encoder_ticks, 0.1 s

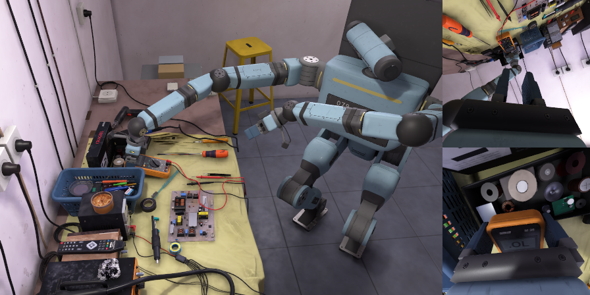R joints 92 39 -115 32 103 -68 -135, 805 -644 59, 17 -17 -97, -79 -61 -4, 88. L joints 111 -3 -104 94 -130 46 -135, 548 -251 244, 60 -60 -53, 79 35 50, 26. Torso joints 97. Camera 1472 334 1065, -61 -47 -63, -63 78 2
3096,2487,735,2409,3222,1277,516,88,3312,2009,866,3123,572,2571,509,26,97

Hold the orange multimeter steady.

3121,2513,723,2474,3195,1290,559,78,3313,2009,867,3125,571,2572,510,26,97
